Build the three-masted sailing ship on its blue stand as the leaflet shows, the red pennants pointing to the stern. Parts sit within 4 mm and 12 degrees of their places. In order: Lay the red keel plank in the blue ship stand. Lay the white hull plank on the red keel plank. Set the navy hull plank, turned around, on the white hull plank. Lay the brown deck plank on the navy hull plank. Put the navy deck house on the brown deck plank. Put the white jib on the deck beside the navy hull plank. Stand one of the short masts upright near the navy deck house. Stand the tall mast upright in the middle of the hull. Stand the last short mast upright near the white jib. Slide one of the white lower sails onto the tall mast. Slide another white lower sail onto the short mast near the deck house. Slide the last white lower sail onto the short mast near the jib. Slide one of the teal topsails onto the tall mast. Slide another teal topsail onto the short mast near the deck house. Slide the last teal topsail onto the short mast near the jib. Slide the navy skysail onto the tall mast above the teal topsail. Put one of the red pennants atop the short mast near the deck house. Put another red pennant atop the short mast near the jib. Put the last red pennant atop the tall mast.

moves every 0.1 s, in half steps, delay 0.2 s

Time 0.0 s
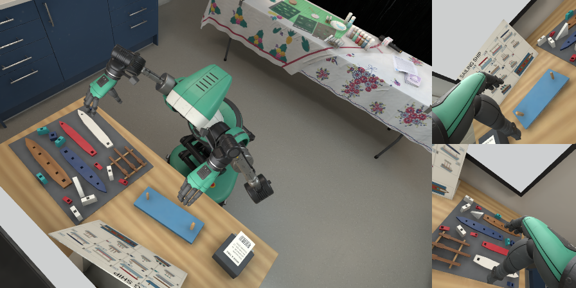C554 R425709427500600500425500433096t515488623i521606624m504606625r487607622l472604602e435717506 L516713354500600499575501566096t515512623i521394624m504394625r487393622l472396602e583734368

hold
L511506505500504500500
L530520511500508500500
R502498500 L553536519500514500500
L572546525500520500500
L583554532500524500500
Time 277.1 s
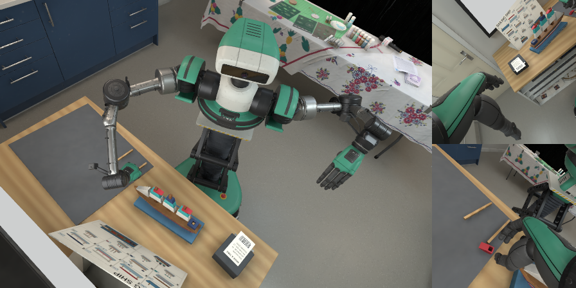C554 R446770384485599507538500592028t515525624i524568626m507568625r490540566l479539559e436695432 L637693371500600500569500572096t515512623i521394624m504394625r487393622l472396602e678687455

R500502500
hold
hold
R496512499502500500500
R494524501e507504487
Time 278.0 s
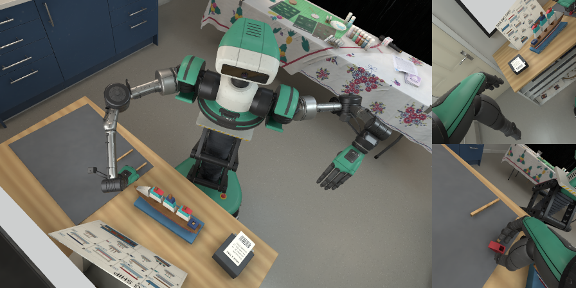C554 R444777385484598508537499593028t515525624i524568626m507568625r490540566l479539559e437697430 L637693370500600500569500572096t515512623i521394624m504394625r487393622l472396602e678687455

R496500489
R496500489
R496500489
R496500491
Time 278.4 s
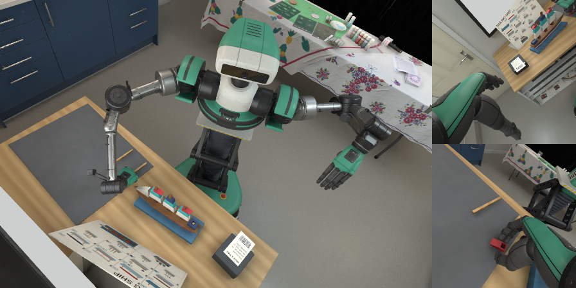C554 R443778383484598508537499593028t515525624i524568626m507568625r490540566l479539559e438697428 L637693371500600500569500572096t515512623i521394624m504394625r487393622l472396602e678687455

R496500491
R496504491
R497508493
R499512498
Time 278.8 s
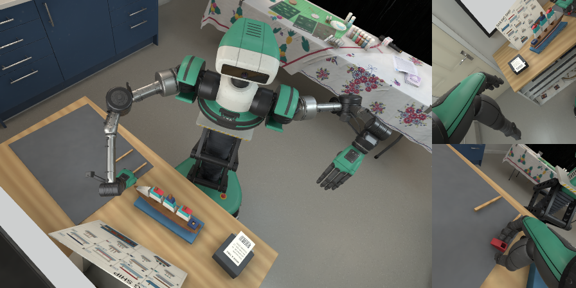C554 R443778381484598508537499593028t515525624i524568626m507568625r490540566l479539559e439698427 L637694370500600500569500572096t515512623i521394624m504394625r487393622l472396602e678687455

hold
hold
hold
Rt500505500i500494500m500495500
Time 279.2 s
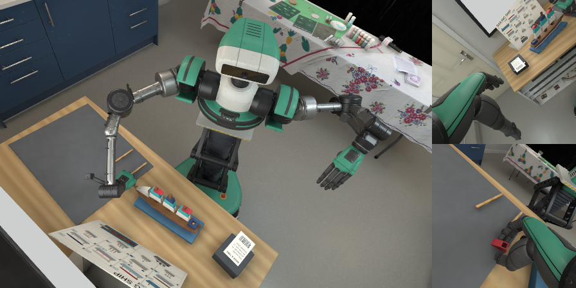C554 R442780380484598508537499593028t515525624i524568626m507568625r490540566l479539559e440699426 L637694370500600500569500572096t515512623i521394624m504394625r487393622l472396602e678687455

hold
Rt500505500i500494500m500494500
Rt500505500i500494500m500494500
Rt500505500i500494500m500494500
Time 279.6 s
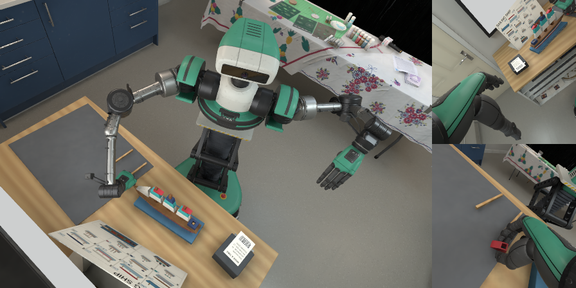C554 R442780380484598508537499593019t515530624i524563626m507564625r490540566l479539559e440699426 L637694370500600500569500572096t515512623i521394624m504394625r487393622l472396602e678687455

Rt500500499i500497500m500497500
R500502500t500506498i499497498m499497498
Rt501512496i499495497m499496497r500500497l500500498
Rt502517495i499493497m499494497l501500497
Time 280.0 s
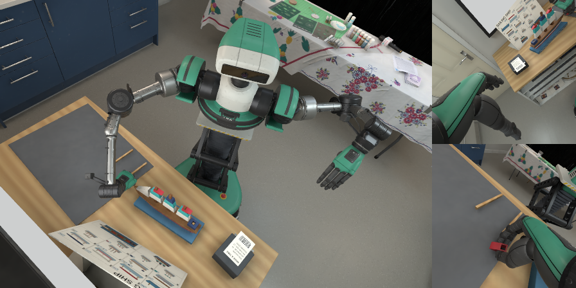C554 R442780381484598508537499593015t515530625i524559626m507560626r490540566l479539559e440699426 L637694371500600500569500572096t515512623i521394624m504394625r487393622l472396602e678687455

Rr500500497
R500492500t502514496r500500497l501501497
R500480500r500500497
R500470500r500500497l500500498
